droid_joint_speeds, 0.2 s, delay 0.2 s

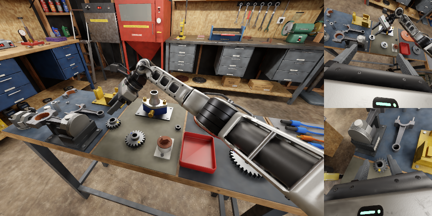R joints 73 -4 -52 43 -90 77 -60, 554 128 93, -9 74 -67, 99 11 -1, 50. L joints 26 81 38 136 -66 90 31, 299 259 327, 67 -43 -61, -47 -88 10, 110. Torso joints 350. Base. Head -9 37. Camera 126 -13 394, 79 -12 -60, -15 -99 0

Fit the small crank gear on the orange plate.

[-0.09, -0.03, -0.04, -0.02, -0.03, -0.09, -0.05, 0.55, 0.00, 0.00, 0.00, 0.00, 0.00, 0.00, 0.00, 0.00, 0.000, 0.000, 0.000, 0.00, 0.00, 0.00]
